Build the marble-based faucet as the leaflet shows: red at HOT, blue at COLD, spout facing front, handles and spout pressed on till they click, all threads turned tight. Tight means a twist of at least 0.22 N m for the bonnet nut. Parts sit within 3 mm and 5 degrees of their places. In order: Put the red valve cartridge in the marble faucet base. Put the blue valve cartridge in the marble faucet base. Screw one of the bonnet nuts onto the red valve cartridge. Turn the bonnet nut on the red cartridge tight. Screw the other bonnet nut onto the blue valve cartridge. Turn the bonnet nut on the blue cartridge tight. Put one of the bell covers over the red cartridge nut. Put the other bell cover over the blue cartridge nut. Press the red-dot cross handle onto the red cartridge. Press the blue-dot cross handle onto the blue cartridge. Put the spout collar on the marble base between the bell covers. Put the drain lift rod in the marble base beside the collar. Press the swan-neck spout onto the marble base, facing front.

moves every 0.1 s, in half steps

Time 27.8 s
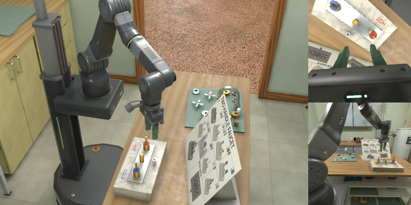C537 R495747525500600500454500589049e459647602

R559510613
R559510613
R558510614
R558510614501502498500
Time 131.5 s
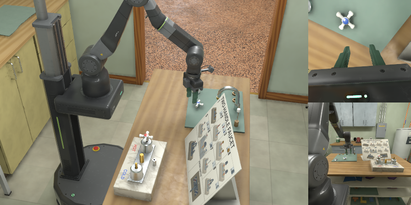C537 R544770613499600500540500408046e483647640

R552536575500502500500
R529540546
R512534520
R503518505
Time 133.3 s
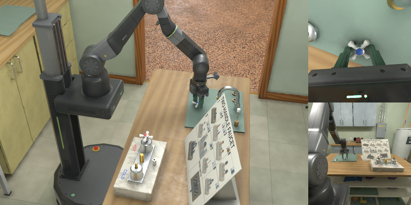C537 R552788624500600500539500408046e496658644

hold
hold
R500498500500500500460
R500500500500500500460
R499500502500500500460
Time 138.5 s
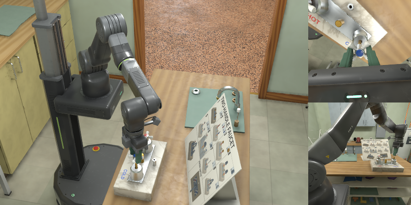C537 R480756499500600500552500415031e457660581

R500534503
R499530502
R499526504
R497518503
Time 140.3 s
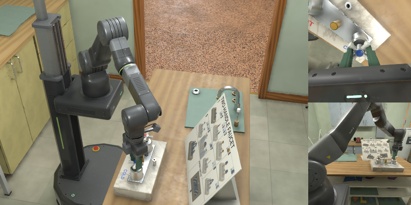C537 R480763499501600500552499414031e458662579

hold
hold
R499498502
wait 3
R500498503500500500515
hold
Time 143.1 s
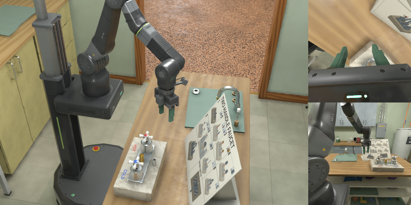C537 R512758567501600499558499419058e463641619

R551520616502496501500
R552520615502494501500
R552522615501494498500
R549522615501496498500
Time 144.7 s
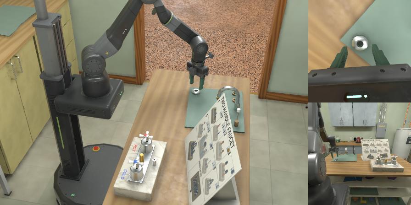C537 R553781655500600499566499425058e490653661

hold
hold
hold
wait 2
R498498496
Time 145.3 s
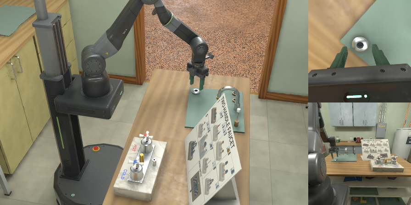C537 R553781655500600500566499425058e491654661

R497498495
hold
hold
hold
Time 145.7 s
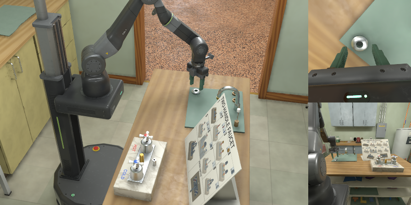C537 R553781654500600500566499425058e491654661

R498518499
R498536499502498501500
R500540500
R499530502500500500500
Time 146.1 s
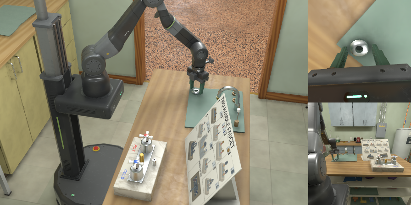C537 R553789654500600500566500425058e495657661

R497516500
hold
hold
R498498499500500500460
R497498500500500500460
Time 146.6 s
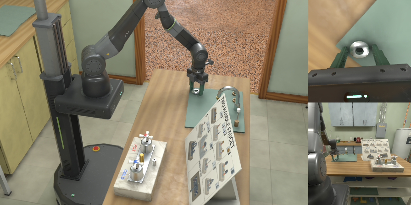C537 R553790654500600500566500425058e496658662

R497500500500500500460
R498500499500500500460
R498498499500500500490
R498498499500500500490
R498498499500500500490
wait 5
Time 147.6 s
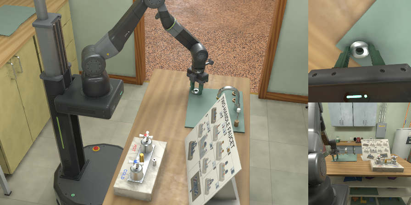C537 R553790654499600500566500425045e496659662

R497486497
R494472492
R483462470
R470462446
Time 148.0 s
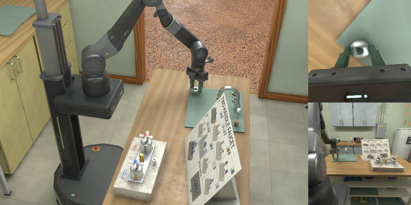C537 R551785652499600500566500425045e493655660

R459462418
R449464399
R446466391
R446466391
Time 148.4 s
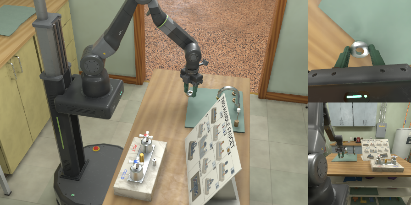C537 R541777631500600500566501425045e484648648

R446468391
R444468390
R444468390
R444468390
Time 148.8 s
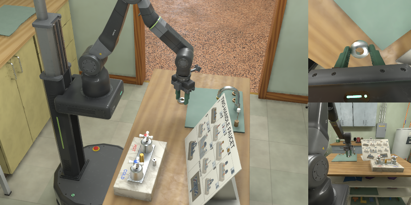C537 R529770607500600501566501425045e475643637

R446470391
R446468391
R446468391
R444468390
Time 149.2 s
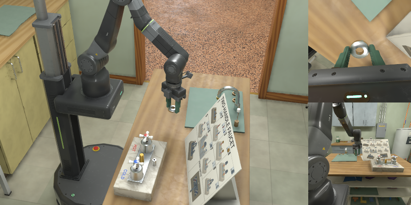C537 R517764583500600501566501425045e467641626

R444468390
R446468391
R446468391
R446468391
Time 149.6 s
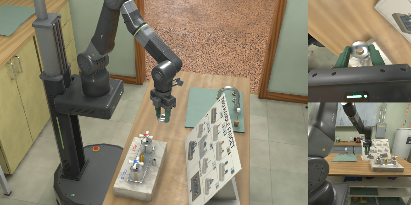C537 R505757558500600500566500425045e461641616

R446468391
R447470392
R446474391
R446486394
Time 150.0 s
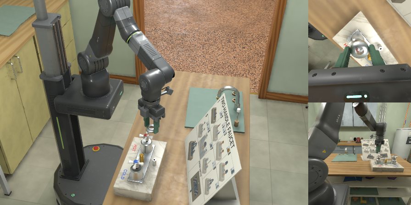C537 R493751534500600500566501425045e458645605

R451516406
R461546425497500500500
R478558458
R493554489
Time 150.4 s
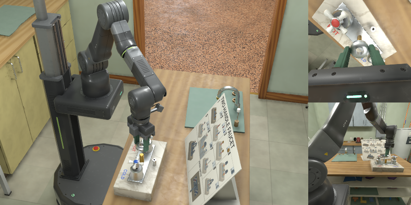C537 R485759517500600500566500425045e458652592

R500532503
hold
hold
hold
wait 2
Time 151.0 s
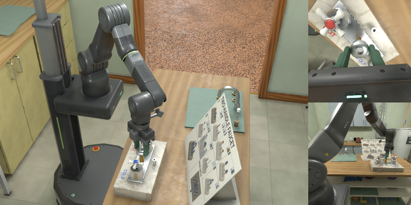C537 R485763517499600499566500425045e459654590

R498498506
R499498507
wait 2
R499498502
R499500502
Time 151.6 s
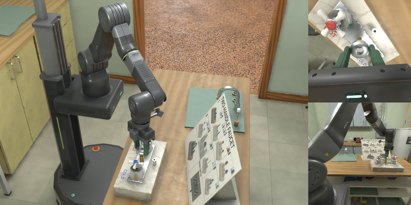C537 R485763517499600499566500425045e459653591

R499512502
R497526503
R497532503
R499534502
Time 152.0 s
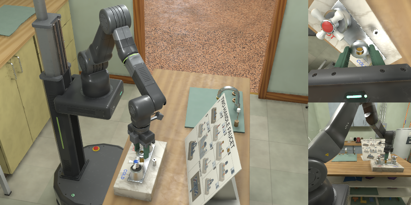C537 R485768517499600499566500425045e460655589

R499534502
R499534502
R497530503
R497524503
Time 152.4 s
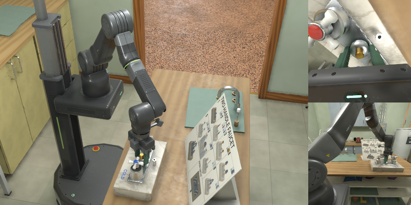C537 R485776517499600500566500425045e462659586

R499510502
hold
hold
R500500503500500500510
hold
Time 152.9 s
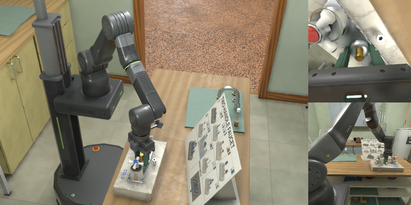C537 R485778517499600500566500425045e462659585

hold
hold
R497492503
R497478503
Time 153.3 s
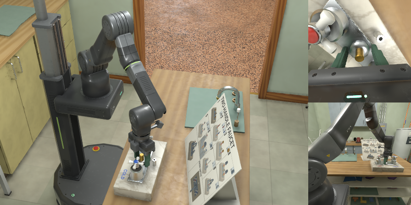C537 R485778517499600500566500425055e462659585

R499456502
R499434502
R502414504
R506392508
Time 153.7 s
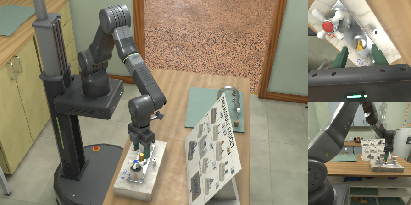C537 R485767517499600500566500425055e459654591

R522390524500498500475
R545404546500496500500
R565432566500494500500
R580464579500494500500
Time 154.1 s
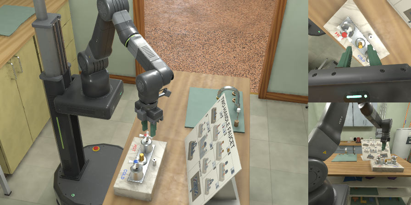C537 R495744526500600499568500427030e458646603

R587486587502492501500
R588498588500490500500
R588500588501490498500
R588500588501490498500
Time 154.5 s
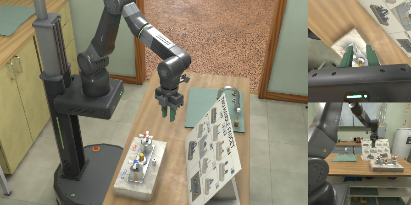C537 R514742545499600499573500432030e464644612

R587500586501490498500
R588502588501488498500
R589502586501488498500
R591502585501490498500
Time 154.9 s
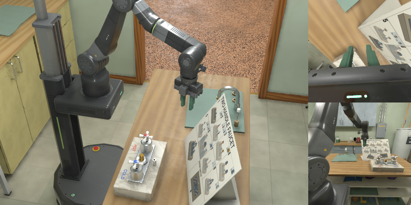C537 R535743564499600500579500438030e472645620

R590504582500490500500
R593504579500488500500
R600508571501488498500
R604512562501490498500
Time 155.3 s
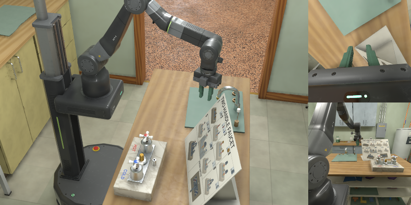C537 R553744579499600500583501444030e484651626

R609518548501492498500
R613524530500492497500
R612532511500492497500
R606540498501494498500
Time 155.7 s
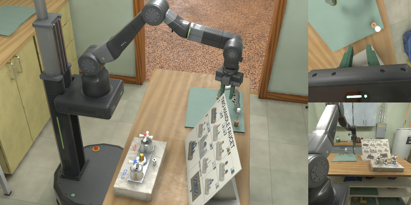C537 R581750588500600500587500451030e501666628

R583546492501496498500
R548548493
R518534497
R503514500
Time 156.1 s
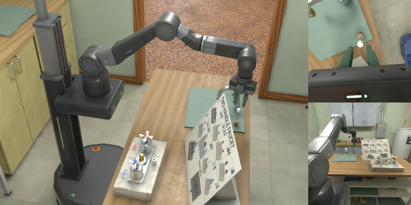C537 R594759587500600500588501452030e512681626

hold
hold
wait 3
R498498499
hold
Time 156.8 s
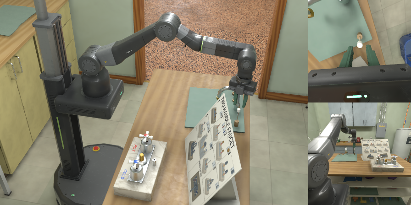C537 R594760587500600500588500452030e512681625

R497500500
hold
R497498500
R497500500
R497512500
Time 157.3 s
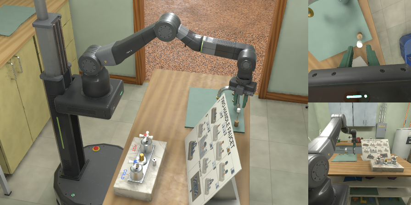C537 R594760586500600500588500452030e512681625

R499526502
R499534502
R499536502
R497530500
